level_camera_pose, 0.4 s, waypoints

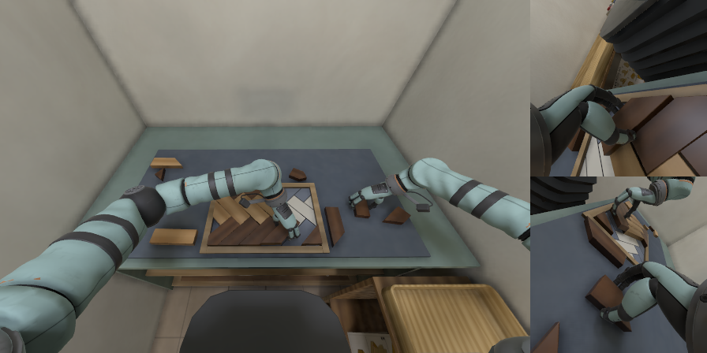R 333 539 309, 0 100 0, -99 0 15, 42, tips 13 10 105, 20 64 105, 5 64 106. L 56 528 218, -1 100 1, -71 -1 70, 39, tips 13 -12 105, 20 -64 106, 5 -63 105. Base. Head 0 45. Camera 572, 0 77 63, 100 0 0
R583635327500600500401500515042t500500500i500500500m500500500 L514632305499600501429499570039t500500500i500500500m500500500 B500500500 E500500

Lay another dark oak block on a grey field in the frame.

R583634327500600500401500515024t502522495i499491498m500491497 L515634304486598513430481569024t502477495i499511498m499512497
